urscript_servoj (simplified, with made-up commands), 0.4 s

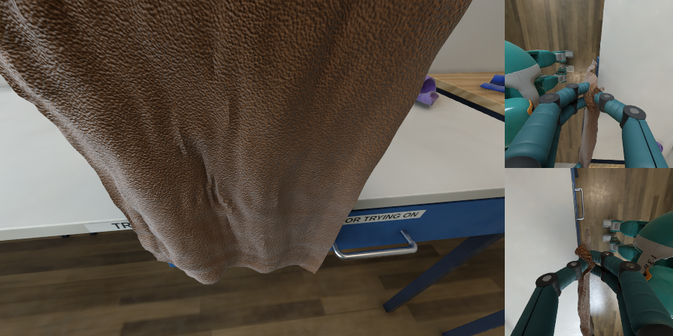R joints 112 61 -71 119 119 -93 -97, 323 -109 1129, -2 -1 -100, -100 -1 2, 0, tips 0 -8 146, 12 6 146, -12 7 147. L joints 115 61 -74 118 -61 92 83, 329 102 1131, -1 0 -100, 100 0 -1, 0, tips 0 12 146, 12 -5 147, -12 -6 146. Torso joints 486. Base. Head -6 40. Camera 193 -8 1052, 76 -8 -64, -10 -100 0
right: servoj([1.9564, 1.0724, -1.2315, 2.0826, 2.0710, -1.6284, -1.6854])
right: rq_move(255)
right: set_thumb([0.000, -0.008, 0.146])
right: set_index([0.012, 0.006, 0.146])
right: set_middle([-0.012, 0.007, 0.147])
left: servoj([2.0017, 1.0579, -1.2841, 2.0581, -1.0673, 1.5982, 1.4506])
left: rq_move(255)
left: set_thumb([0.000, 0.012, 0.146])
left: set_index([0.012, -0.005, 0.147])
left: set_middle([-0.012, -0.006, 0.146])
set_torso([0.486])
set_base([0.000, 0.000, 0.0000])
set_head([-0.0995, 0.7008])

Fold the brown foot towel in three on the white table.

right: servoj([1.7808, 1.0223, -1.3087, 2.1066, 1.9119, -1.5295, -1.6960])
right: set_thumb([0.000, 0.018, 0.131])
right: set_index([0.012, -0.011, 0.137])
right: set_middle([-0.012, -0.013, 0.137])
left: servoj([1.8395, 1.0090, -1.3692, 2.0825, -1.2155, 1.4900, 1.4435])
left: set_thumb([0.000, -0.014, 0.132])
left: set_index([0.012, 0.014, 0.137])
left: set_middle([-0.012, 0.011, 0.137])
